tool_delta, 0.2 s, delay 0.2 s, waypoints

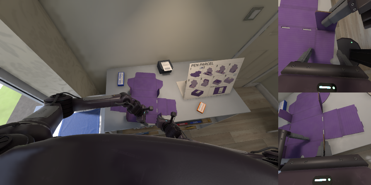R 151 712 220, -13 74 66, 97 24 -8, 3. L 57 736 226, 44 90 -3, -8 0 -100, 85. Base. Camera 1537, 0 85 52, 100 0 0

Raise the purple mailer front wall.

R506498502498486503497 L500499500500500500500 B500500500
